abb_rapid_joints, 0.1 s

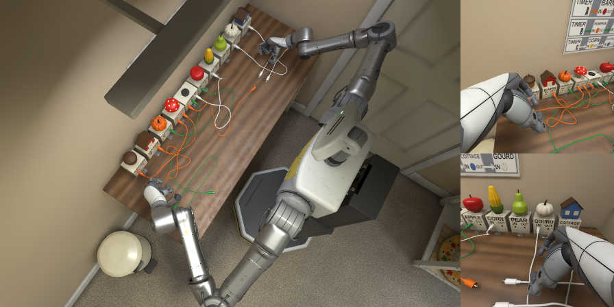R joints -1 88 -36 111 66 -8 55, 515 -485 58, 11 53 -84, 98 -19 0, 24, tips 15 22 122, 17 78 123, 7 47 80, -11 44 71. L joints 0 69 -1 132 69 -55 53, 520 336 202, 0 -54 -84, -100 0 0, 5, tips 17 -36 122, 18 -66 124, 7 -47 80, -11 -44 72. Torso joints 767. Base. Camera 220 455 1513, 11 -27 -96, -84 -54 6
T_ROB_R: MoveAbsJ [-0.7,88.1,-36.2,110.5,66.0,-8.4,55.0], vmax, fine, tool0;
T_ROB_R: g_MoveTo 24.2;
T_ROB_R: Set_thumb [15.1,22.4,122.0];
T_ROB_R: Set_index [17.1,78.4,123.1];
T_ROB_R: Set_middle [6.8,47.3,79.9];
T_ROB_R: Set_ring [-10.7,43.5,71.0];
T_ROB_L: MoveAbsJ [-0.1,68.8,-1.3,132.0,68.8,-55.3,52.7], vmax, fine, tool0;
T_ROB_L: g_MoveTo 4.8;
T_ROB_L: Set_thumb [17.2,-35.7,122.0];
T_ROB_L: Set_index [18.2,-66.4,124.0];
T_ROB_L: Set_middle [6.7,-46.8,79.7];
T_ROB_L: Set_ring [-10.7,-43.7,71.5];
Set_torso [766.8];
Set_base [0.0,0.0,0.0];

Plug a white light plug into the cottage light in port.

T_ROB_R: MoveAbsJ [9.8,91.2,-45.9,109.8,99.8,-8.3,22.1], vmax, fine, tool0;
T_ROB_R: g_MoveTo 24.0;
T_ROB_R: Set_thumb [14.8,21.9,122.0];
T_ROB_R: Set_middle [6.6,46.7,79.4];
T_ROB_R: Set_ring [-10.7,43.5,71.1];
T_ROB_L: MoveAbsJ [-0.4,68.3,-1.7,131.9,68.2,-55.0,52.4], vmax, fine, tool0;
T_ROB_L: g_MoveTo 4.4;
T_ROB_L: Set_thumb [17.6,-35.6,122.0];
T_ROB_L: Set_index [18.5,-65.7,123.9];
T_ROB_L: Set_middle [6.5,-47.1,80.1];
T_ROB_L: Set_ring [-10.7,-43.7,71.2];
Set_torso [772.0];
